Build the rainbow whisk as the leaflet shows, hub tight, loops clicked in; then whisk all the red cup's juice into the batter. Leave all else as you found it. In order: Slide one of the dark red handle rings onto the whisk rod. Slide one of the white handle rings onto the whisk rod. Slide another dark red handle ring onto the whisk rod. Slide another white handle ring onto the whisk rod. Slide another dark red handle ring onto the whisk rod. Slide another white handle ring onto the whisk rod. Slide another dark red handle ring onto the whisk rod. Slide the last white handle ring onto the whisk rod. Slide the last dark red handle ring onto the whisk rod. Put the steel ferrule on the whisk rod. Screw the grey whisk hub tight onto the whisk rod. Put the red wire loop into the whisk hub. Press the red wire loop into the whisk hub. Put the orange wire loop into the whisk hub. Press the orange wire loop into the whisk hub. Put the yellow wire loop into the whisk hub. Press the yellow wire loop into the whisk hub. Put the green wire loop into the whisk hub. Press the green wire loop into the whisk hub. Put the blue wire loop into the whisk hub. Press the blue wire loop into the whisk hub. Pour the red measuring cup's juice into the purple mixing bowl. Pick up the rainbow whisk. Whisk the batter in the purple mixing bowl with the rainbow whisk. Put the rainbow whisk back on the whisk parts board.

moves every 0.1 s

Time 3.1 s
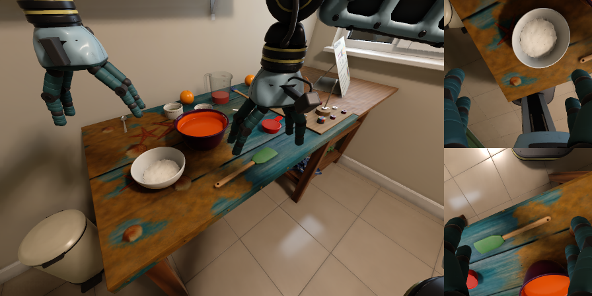C540 R522550318500600500402500478112t519434631i519566631m481566631r481434631e590510287 L442537325500600500598500522112t519566631i519434631m481434631r481566631e416501255

R500499499 L500500499
R500498499 L500498499
R500494499e499495501 L500494499e500495501
R500489499e499489501 L500489499e500489501
R500483499e500482501 L500483499e500482501
R500477499e499477501 L500477498e500478501
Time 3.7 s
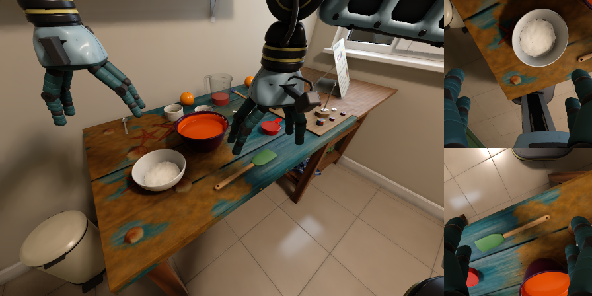C540 R522550318500600500402500478112t519434631i519566631m481566631r481434631e590510287 L442537325500600500598500522112t519566631i519434631m481434631r481566631e416501255

R500472499e499474500 L500471498e501475501
R500468499e498473500 L500468499e502474502
R500469498e498473500 L500469499e502474502
R500471499e499474500 L500472499e501475502
R500474499e499475501 L500474499e501475501
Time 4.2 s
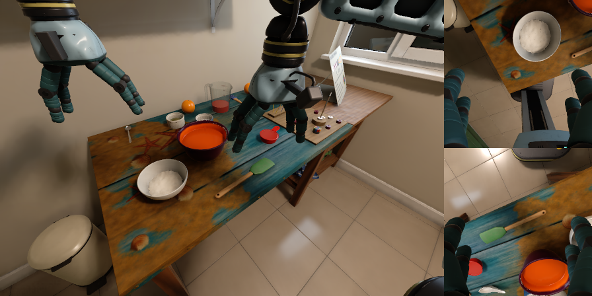C540 R522548318500600500402500478112t519434631i519566631m481566631r481434631e590508287 L442536325500600500598500522112t519566631i519434631m481434631r481566631e416499255

R500474499e499475501 L499474499e501475501
R500475499e499475501 L500475499e500475501
R500474499e499474500 L500474498e500475501
R500474499e499474500 L500474498e500475501
R500475498e499475501 L500475499e500475501
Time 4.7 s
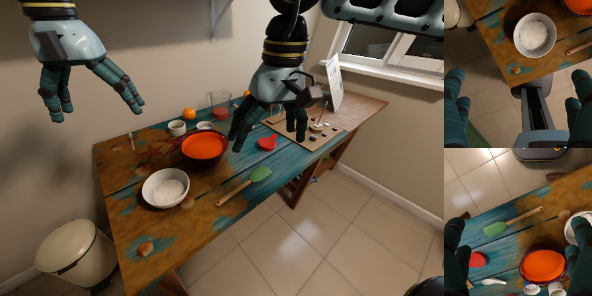C540 R522548318500600500402500478112t519434631i519566631m481566631r481434631e590509287 L442536325500600500598500522112t519566631i519434631m481434631r481566631e417500255

R500475498e500475501 L500475499e500475501
R500474499e499475501 L500474499e500475501
R500474499e499474501 L500474499e500475501
R500473499e499474501 L499473499e500475501
R500473499e499474501 L499473499e501475501
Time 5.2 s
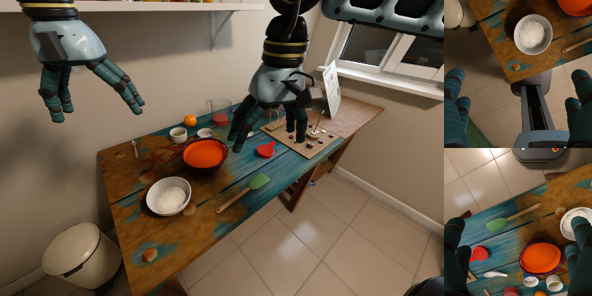C540 R522548318500600500402500478112t519434631i519566631m481566631r481434631e590510287 L442536325500600500598500522112t519566631i519434631m481434631r481566631e416500255

R500474499e499475501 L500474498e501475501
R499476499e499475501 L500476498e500476501
R500476498e499475501 L500476498e500476501
R500476498e500475501 L500476499e500476501
R500478499e500476501 L500479499e499476501
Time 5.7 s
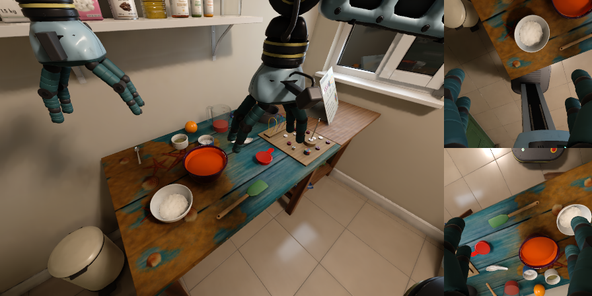C540 R522548318500600500402500478112t519434631i519566631m481566631r481434631e590508287 L442536325500600500598500522112t519566631i519434631m481434631r481566631e416499255

R500484499e500480502 L500484499e498479501
R500490499e500487501 L500490499e499487501
hold
hold
hold
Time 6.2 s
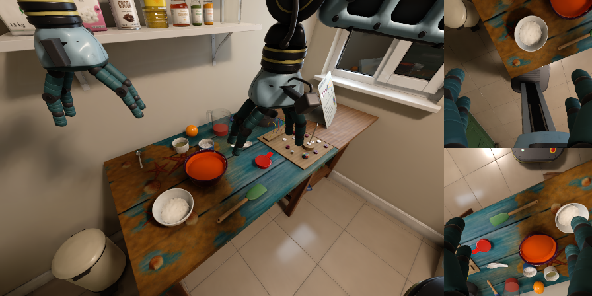C540 R522550318500600500402500478112t519434631i519566631m481566631r481434631e591510287 L442538325500600500598500522112t519566631i519434631m481434631r481566631e416501255

hold
B501497501
B502492503
L501499499 B503486505
B504479507
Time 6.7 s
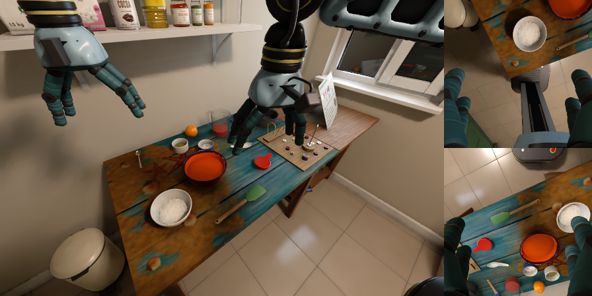C540 R523550318500600500402500478112t519434631i519566631m481566631r481434631e591510286 L442538325500600500598500522112t519566631i519434631m481434631r481566631e416501255

B506473509
B507468510
B508464512
B510459514
B511454516
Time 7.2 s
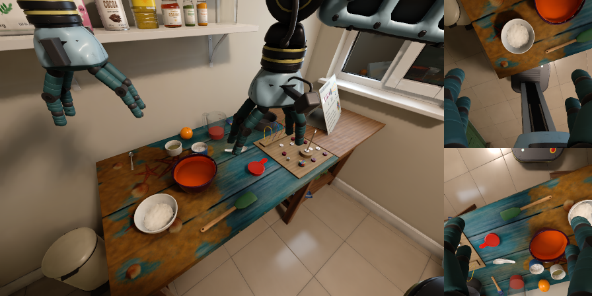C540 R523550318500600500402500478112t519434631i519566631m481566631r481434631e589510285 L442537325500600500598500522112t519566631i519434631m481434631r481566631e414501255

B512450517
B513446518
B513443519
B514440521
B515437522
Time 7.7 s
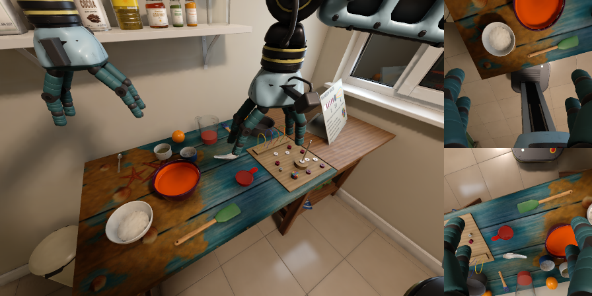C540 R522550318500600500402500478112t519434631i519566631m481566631r481434631e588510285 L442537325500600500598500522112t519566631i519434631m481434631r481566631e413501255

B516435522
B516433522
B516432523
B516432523
B516433523
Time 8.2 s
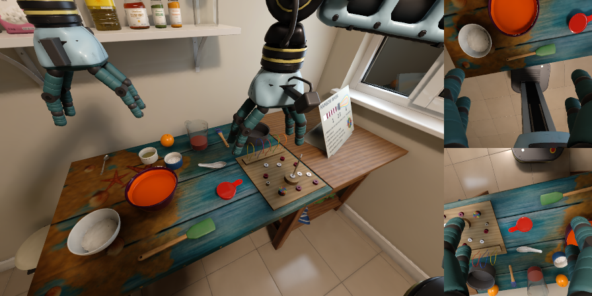C540 R522550318500600500402500478112t519434631i519566631m481566631r481434631e590510287 L442537325500600500598500522112t519566631i519434631m481434631r481566631e416501255

B516433523
B516434523
B515435522
B515437521
B514440520
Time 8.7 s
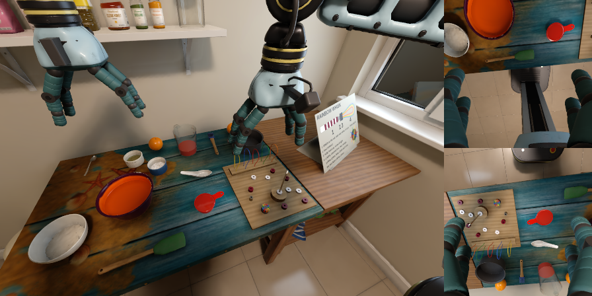C540 R522550318500600500402500478112t519434631i519566631m481566631r481434631e588510285 L442537325500600500598500522112t519566631i519434631m481434631r481566631e413501254

B514443519
B513447518
B512450517
B510455516
B509459514
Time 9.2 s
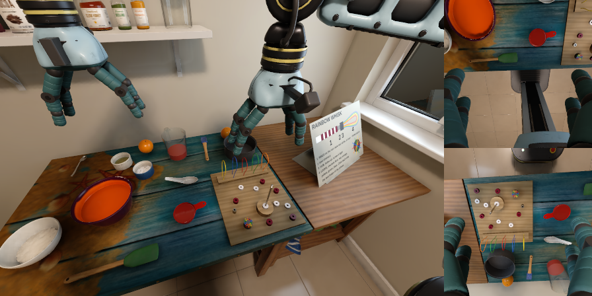C540 R522550318500600500402500478112t519434631i519566631m481566631r481434631e588510285 L442537325500600500598500522112t519566631i519434631m481434631r481566631e413500254

B508464512
B507469510
B505475509
B504481507
B503487505
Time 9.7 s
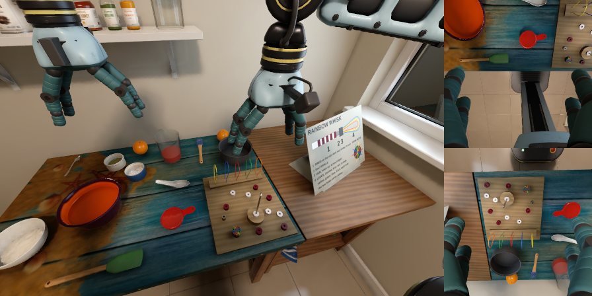C540 R522550318500600500402500478112t519434631i519566631m481566631r481434631e589510286 L442537325500600500598500522112t519566631i519434631m481434631r481566631e414500254

B502492502
hold
hold
hold
hold
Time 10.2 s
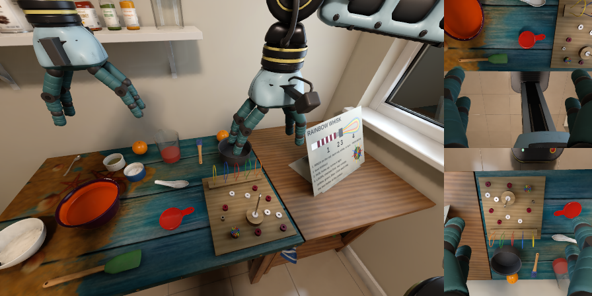C540 R522550318500600500402500478112t519434631i519566631m481566631r481434631e591510287 L442537325500600500598500522112t519566631i519434631m481434631r481566631e416501255

hold
hold
hold
R496501497499499502500
R490504493496497506500
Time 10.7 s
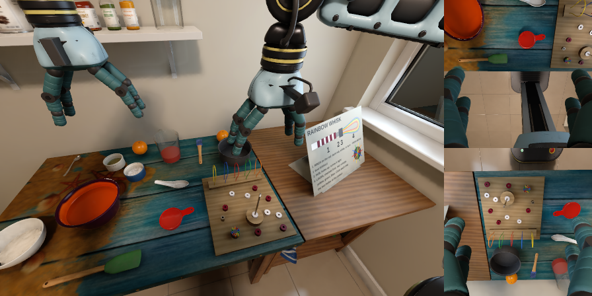C540 R522550318499600499403498477112t519434631i519566631m481566631r481434631e590510287 L442537325500600500598500522112t519566631i519434631m481434631r481566631e416501255

R481508488493494511500e501503502
R473510483489491517500e502504502
R463510478486490524500e503505503
R455506474483491530500e505509505
R448500473481493537500e506511506
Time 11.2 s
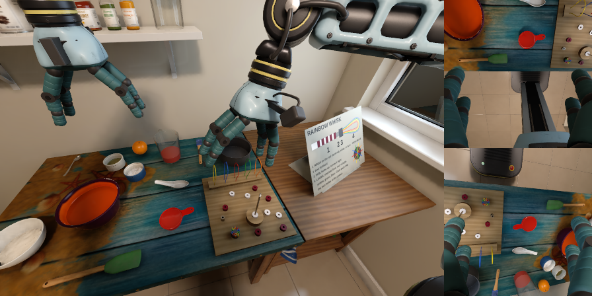C540 R506554309469592478412463469112t519434631i519566631m481566631r481434631e592512288 L442537325500600500598500522112t519566631i519434631m481434631r481566631e416500255

R443492476480497542500e508513507
R441482484480504547500e509515507
R443474497480512548500e510517507
R450471517480523547500e511519506
R460475540481534542500e512520506
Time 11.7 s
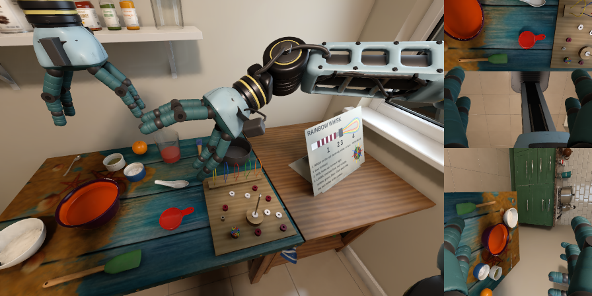C540 R480544307415542467456410497112t519434631i519566631m481566631r481434631e595518291 L442537325500600500598500522112t519566631i519434631m481434631r481566631e416500255

R475489563482545534500e512521505
R492509580484552522500e511521505
R509530589490555508500e508519506
R523547587498553492500e503515508
R533560574504546474500e496511510
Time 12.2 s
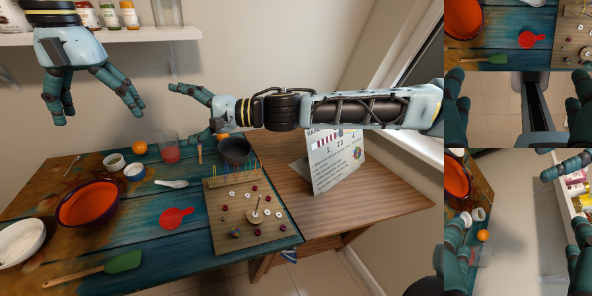C540 R479552344409522534488405530112t519434631i519566631m481566631r481434631e598525293 L442537325500600500598500522112t519566631i519434631m481434631r481566631e416501255

R541570552504535458500e493508511
R548577524499521446500e491507511
R552578496492506440500e490506511
R554570476486492441500e490506510
R552555467484481446500e492506509
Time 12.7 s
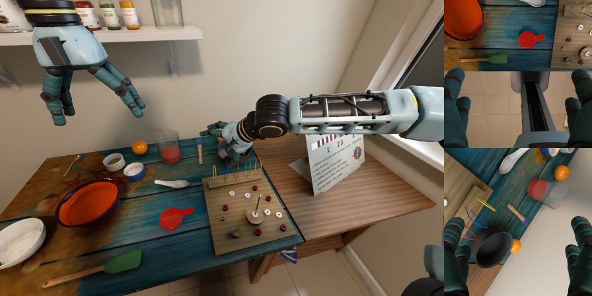C540 R502585350458579545429441538112t519434631i519566631m481566631r481434631e596529297 L442537325500600500598500522112t519566631i519434631m481434631r481566631e416500255

R549538469484474455500e494506507
R544524475485470463500e497506506
R540515482486469471500
R535509487488470478500
R531505489488473483500
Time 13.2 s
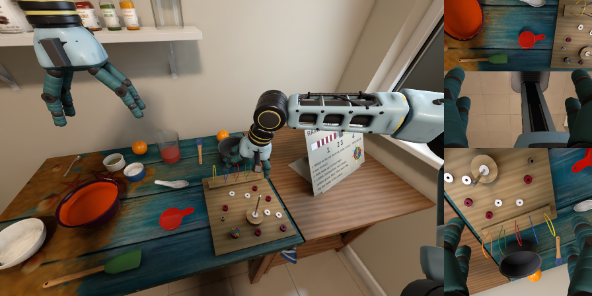C540 R521595341489598515401488505112t519434631i519566631m481566631r481434631e595532299 L442538325500600500598500522112t519566631i519434631m481434631r481566631e416500255

R526503490489476487500
R521501491490480490500
R516501492492484493500
R511500494494488495500
R506499496496492497500
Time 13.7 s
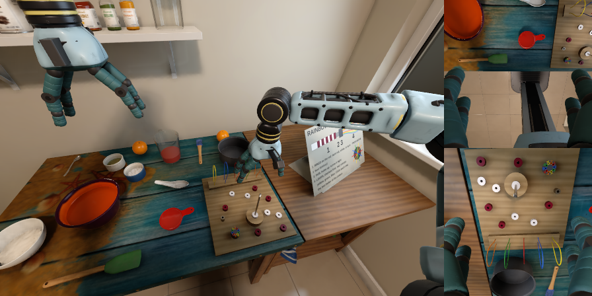C540 R529596337499600501402499479112t519434631i519566631m481566631r481434631e596534299 L442538325500600500598500522112t519566631i519434631m481434631r481566631e416501255

R503499498
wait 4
R499499498
hold
hold
R500499498
hold
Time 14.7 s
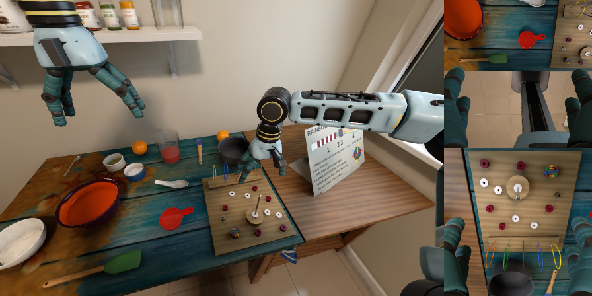C540 R530596337500600500403500477112t519434631i519566631m481566631r481434631e596534299 L442538325500600500598500522112t519566631i519434631m481434631r481566631e416500255

hold
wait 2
L502503499500500499500
L508509501499500495500
L517518502497501490500
L526528504495501485500
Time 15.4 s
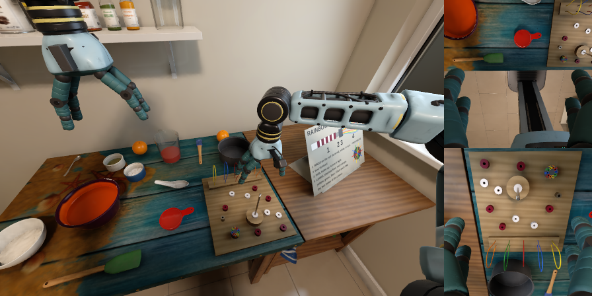C540 R530596337500600500403500477112t519434631i519566631m481566631r481434631e596534299 L445541325505600498597495522112t519566631i519434631m481434631r481566631e415502256

L537536504493500479500
L546541502490499474500
L555543498487496468500
L562542495483493463500
L567537492479488459500e479550526
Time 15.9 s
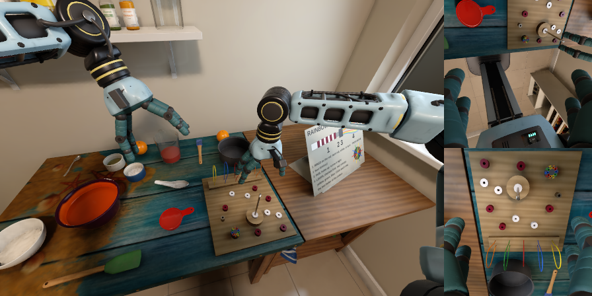C540 R530596337500600500403500477112t519434631i519566631m481566631r481434631e596534299 L467558326544588483588462528112t519566631i519434631m481434631r481566631e410513266

L568528491474483456500e478557525
R499499499 L566516492468478454500e477564521
L560503498461473453500e479568516
L549493508454469453500e480572509
L533487520446466454500e482577503
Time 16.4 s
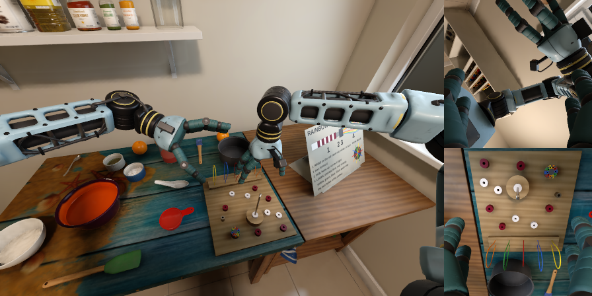C540 R530596337500600500403500477112t519434631i519566631m481566631r481434631e596534299 L497563324593528478535446577112t519566631i519434631m481434631r481566631e401540274

L515489533439464456500e484577495
L496500543432464459500e486578486
L479519548426467462500e488576478
L466541545422470464500e490572470
L460563535420475467500e492567462
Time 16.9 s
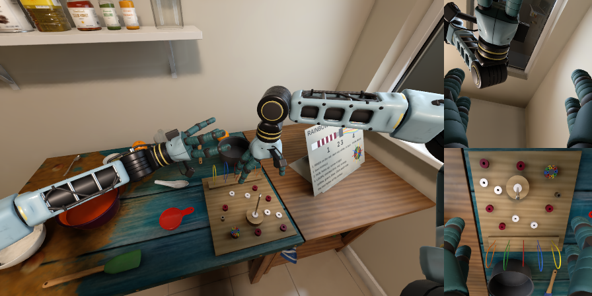C540 R530596337500600500403500477112t519434631i519566631m481566631r481434631e596534299 L496564344590473535478542588112t519566631i519434631m481434631r481566631e394572268

L460581520420480469500
L463591503420484470500
L468592487421488471500
L473583473423491470500e501540451
L478567463427494469500e504535453
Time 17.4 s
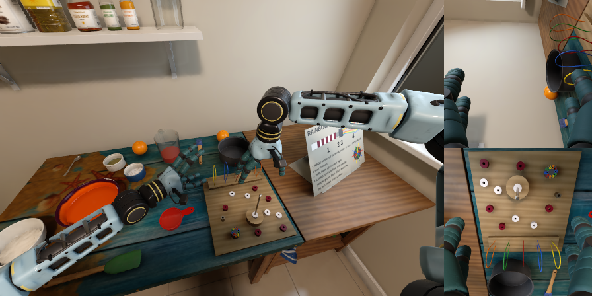C540 R530596337500600500403500477112t519434631i519566631m481566631r481434631e596534299 L480603346570509571504599484112t519566631i519434631m481434631r481566631e392594248

L482547458432497468500e506529457
L484527457440500469500e507522463
L486511458449502471500e507517469
L487500460458504474500e507514473
L488494464466505477500e506511477
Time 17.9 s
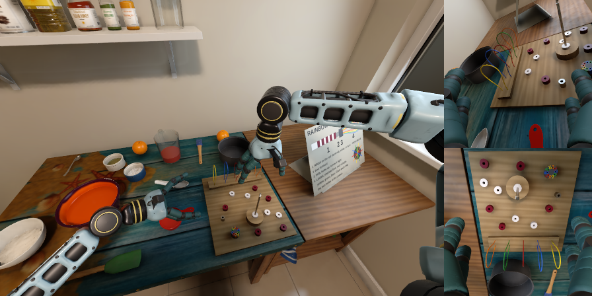C540 R530596337500600499403500477112t519434631i519566631m481566631r481434631e596534299 L472616328580532550538538416112t519566631i519434631m481434631r481566631e395604231

L489490469473505481500e506508481
L491490474479504485500e505506486
L493491481485504489500e504504490
L496494488491503493500e503503495
L498497494
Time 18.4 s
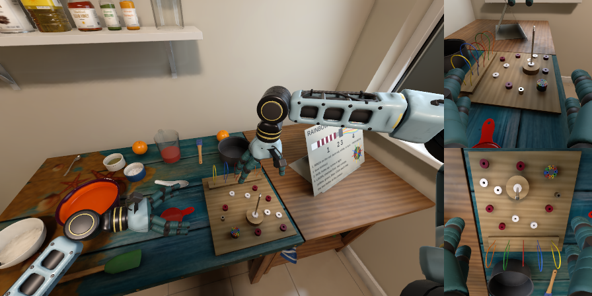C540 R530596337500600500403500477112t519434631i519566631m481566631r481434631e596534299 L469613317590526535536501407112t519566631i519434631m481434631r481566631e396606224

hold
hold
L500499500
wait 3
L500499499
L500499498
hold
hold
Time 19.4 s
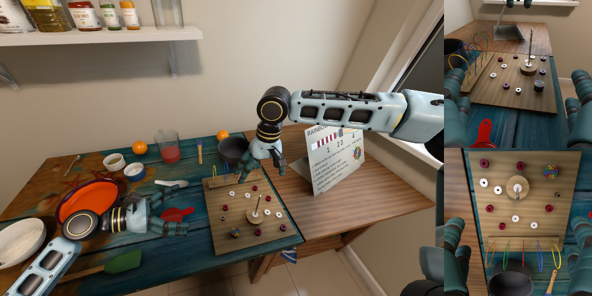C540 R530596337500600500403500477112t519434631i519566631m481566631r481434631e596534299 L468612316590526535536500407112t519566631i519434631m481434631r481566631e396606224

L500499499
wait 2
R501497496t500511500i500489500m500489500r500511500
R501497493t500512500i500488500m500488500r500512500
R502511486t500511500i500489500m500489500r500511500
R503530480t500511499i500490499m500490499r500510499
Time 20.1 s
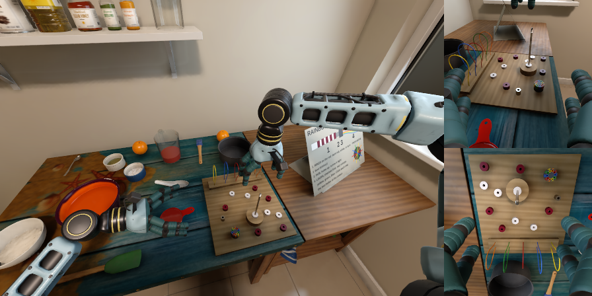C540 R530598334500600500403500477091t519447631i519554631m481554631r481446631e597534299 L468612316590526535536500407112t519566631i519434631m481434631r481566631e396606224

R505546474t500511500i500489500m500489500r500511500
R505553471t500511500i500489500m500489500r500511500
R505555469t500512500i500488500m500488500r500512500e508517499
R505556469t500512500i500489500m500489500r500511500e504516501
R505556469t500512500i500489500m500489500r500511500e503518502
